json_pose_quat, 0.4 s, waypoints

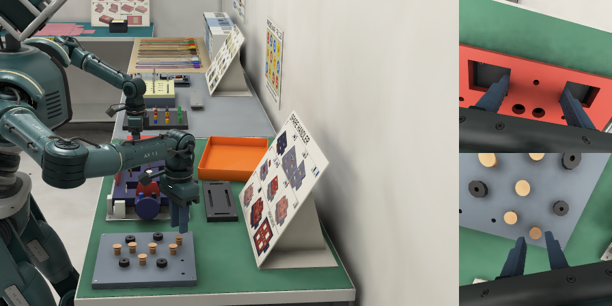R 449 -294 54, -1 0 -100, -50 86 1, 30. L 318 394 11, 1 0 -100, 0 100 0, 76. Base. Camera 427 -1732 763, 9 94 -34, 100 -9 2
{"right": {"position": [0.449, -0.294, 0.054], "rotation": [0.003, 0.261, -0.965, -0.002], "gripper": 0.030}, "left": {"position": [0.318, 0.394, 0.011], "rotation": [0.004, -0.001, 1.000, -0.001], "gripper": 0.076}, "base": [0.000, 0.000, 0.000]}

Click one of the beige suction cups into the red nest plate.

{"right": {"position": [0.449, -0.294, 0.033]}, "left": {"position": [0.317, 0.389, 0.045], "gripper": 0.066}}
